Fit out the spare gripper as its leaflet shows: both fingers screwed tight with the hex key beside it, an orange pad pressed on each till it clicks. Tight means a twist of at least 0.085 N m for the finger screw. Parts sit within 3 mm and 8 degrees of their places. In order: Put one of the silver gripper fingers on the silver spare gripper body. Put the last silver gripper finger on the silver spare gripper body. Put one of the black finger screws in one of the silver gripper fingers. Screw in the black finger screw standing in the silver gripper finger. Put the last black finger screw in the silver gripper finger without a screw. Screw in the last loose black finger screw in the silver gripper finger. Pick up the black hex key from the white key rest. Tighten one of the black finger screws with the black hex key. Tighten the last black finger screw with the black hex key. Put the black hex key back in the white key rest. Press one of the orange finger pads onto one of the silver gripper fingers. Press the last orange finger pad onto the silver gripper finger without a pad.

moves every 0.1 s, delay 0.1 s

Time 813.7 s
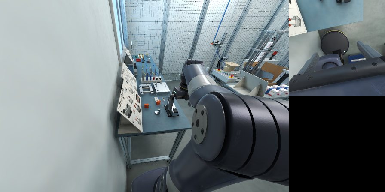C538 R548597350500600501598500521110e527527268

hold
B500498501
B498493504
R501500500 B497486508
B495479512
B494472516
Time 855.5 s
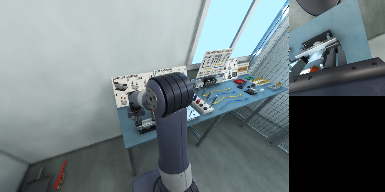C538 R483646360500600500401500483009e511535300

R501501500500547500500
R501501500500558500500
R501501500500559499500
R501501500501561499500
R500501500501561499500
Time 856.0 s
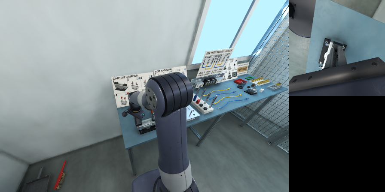C538 R483646360500600500432500573008e511535300

R500501500500561500500
R500501500500560500500
R500501500500561500500
R500500501500561500500
R500500501501560500500
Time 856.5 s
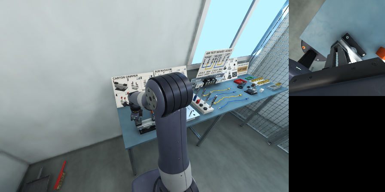C538 R483646360500600500537500593008e511535300

R500500501501560500500
R500500501501561500500
R501500501501561500500
R501500501501560500500
R501500501501561500500
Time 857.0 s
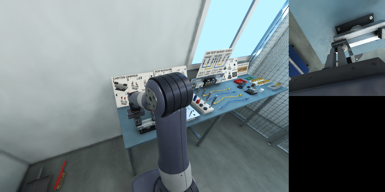C538 R483646360500600500600500508008e511535300

R501500501501561500500
R501500501501560500500
R501500501500560500500
R502500501500561500500
R502500501501560499500
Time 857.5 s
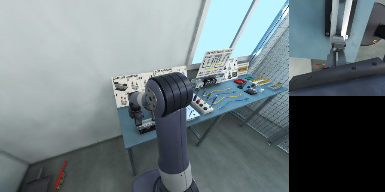C538 R483646360500600500550500414008e511535300

R502499501501560499500
R502499501501561499500
R502499501500561500500
R502499500501560500500
R502499500501556499500
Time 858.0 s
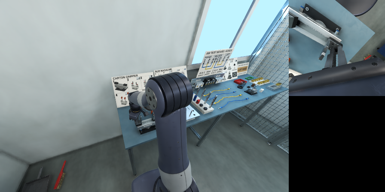C538 R483646360499600500445500417008e511535300

R502499500500536499500
hold
hold
hold
R502499500500476500515
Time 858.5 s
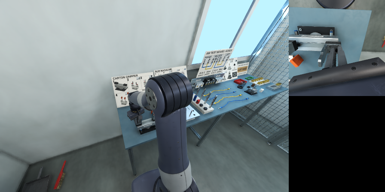C538 R483646360500600500422500438008e511535300

R501499500500451500507
R501499500500441500500
R500499500500440500500
R501499500500440500500
R501499499500439501500
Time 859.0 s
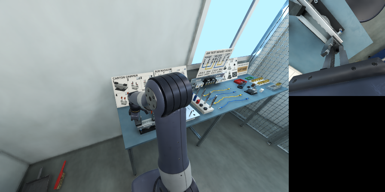C538 R483646360500600500512500401015e511535300

R501499499500440501500
R501499500500440500500
R501499500500441500500
R500499500499440500500
R500499499500441500500
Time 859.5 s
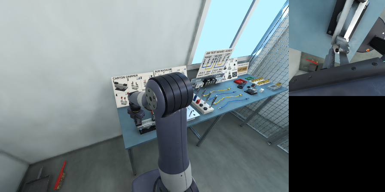C538 R483646360500600500595500468015e511535300

R501500499500440500500
R501499499500440500500
R501499500499441500500
R501499500499441500500
R501500500500440500500
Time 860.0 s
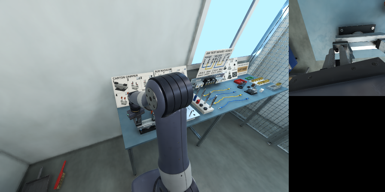C538 R483646360500600500571500571015e511535300

R500500499500440501500
R500499499500440501500
R501499500500440500500
R501499500500440500500
R501499499500440500500
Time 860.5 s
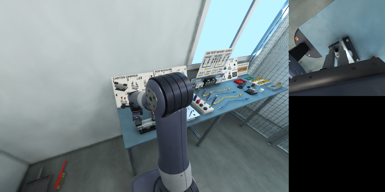C538 R482646360500600500467500595015e511535299

R501499499500440500500
R501500500500440500500
R501500500500440500500
R501499500500440500500
R500499499500444501500
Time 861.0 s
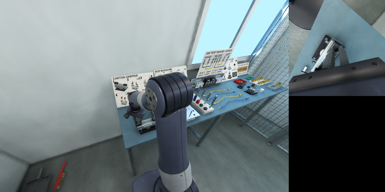C538 R483646360500600500401500511015e511535299

R500499499500465501500
R501499499500492500485
R501500500500523500500
R501500500500547500500
R500500500500558500500
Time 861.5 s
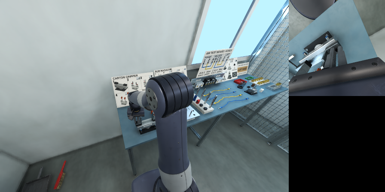C538 R483645360500600500401500516008e511534299

R500500500500560500500
R500500500500560500500
R500500500500560500500
R500500500500560500500
R500500500500559500500
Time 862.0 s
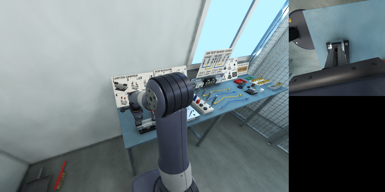C538 R483645360500600500471500596008e511534299

R500500500500560500500
R500500500500561499500
R500500500500560499500
R500500501501560500500
R500500501501560500500
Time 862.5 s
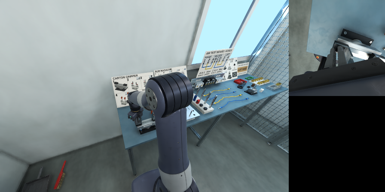C538 R483646360500600500574500567008e511535299

R500500501501559500500
R500500501501561500500
R500500501501560500500
R500500501501560500500
R501500501501560500500
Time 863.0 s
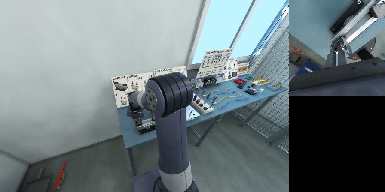C538 R483646360500600500593499463008e511535300

R501500501501560500500
R501500501501560500500
R501500501501560500500
R501500501501560500500
R501500501501561500500
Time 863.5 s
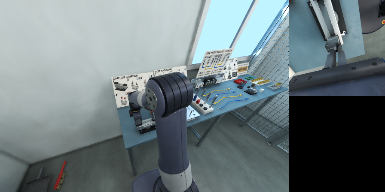C538 R483646360500600500508500400008e511535300

R501500500501560499500
R501500500500559499500
R501500500500556500500
R501500500501536500500
R501500500500509500515
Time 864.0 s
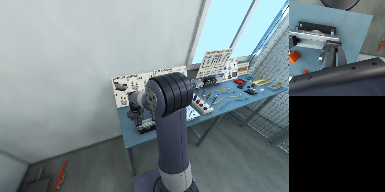C538 R483646360500600500423500437008e511534299

R501500500500477500506
R501500500500453500500
R500500499500442500500
R500499500500441500500
R501499500500440501500
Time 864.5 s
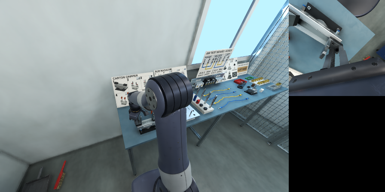C538 R482646360501600500491500400014e511535300

R501499500500441501500
R501500499500439500500
R501500499500439500500
R501500500499440500500
R501499500499441500500
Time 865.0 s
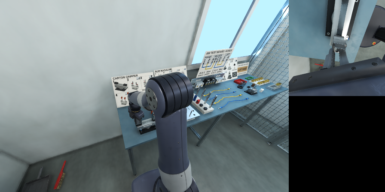C538 R483646360500600500585500448014e511535300

R500499500500440500500
R500499499500440501500
R501500499500439500500
R501500499500439500500
R501500500500440500500
